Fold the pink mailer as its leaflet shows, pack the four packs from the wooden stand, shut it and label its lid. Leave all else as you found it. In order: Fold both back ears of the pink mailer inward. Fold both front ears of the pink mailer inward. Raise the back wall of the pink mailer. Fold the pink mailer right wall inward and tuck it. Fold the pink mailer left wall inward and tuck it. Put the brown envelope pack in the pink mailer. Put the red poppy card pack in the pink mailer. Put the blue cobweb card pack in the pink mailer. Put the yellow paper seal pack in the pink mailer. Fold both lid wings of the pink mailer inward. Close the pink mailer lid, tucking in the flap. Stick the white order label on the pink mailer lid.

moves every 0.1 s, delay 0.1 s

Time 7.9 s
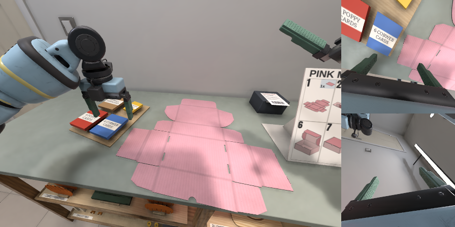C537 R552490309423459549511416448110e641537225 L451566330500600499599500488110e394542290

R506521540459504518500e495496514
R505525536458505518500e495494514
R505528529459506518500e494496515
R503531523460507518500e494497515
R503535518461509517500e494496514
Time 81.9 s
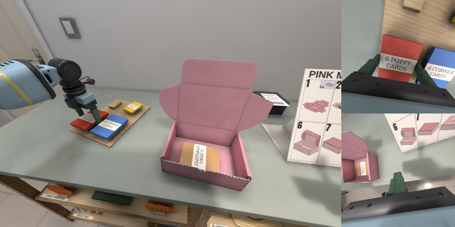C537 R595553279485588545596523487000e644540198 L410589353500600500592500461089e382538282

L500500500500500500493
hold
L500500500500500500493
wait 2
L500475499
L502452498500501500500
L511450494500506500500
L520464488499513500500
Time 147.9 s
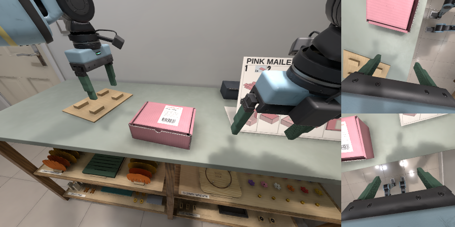C537 R548548294502598520599500488099e617510254 L444547341501600500476500403091e397506281

hold
hold
hold
hold
hold
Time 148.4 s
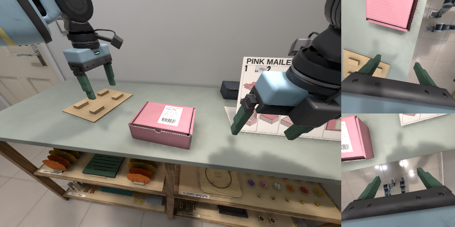C537 R548548294502598520599500488099e617510254 L444547341500600500476500403091e397506281

hold
hold
hold
hold
hold
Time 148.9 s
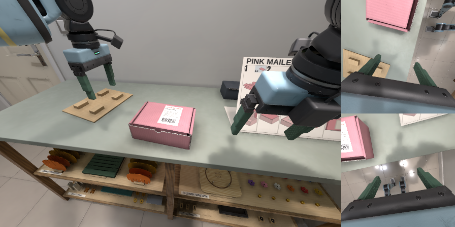C537 R548548294502598520599500488099e617510254 L444547341500600500476500403091e397506281

done
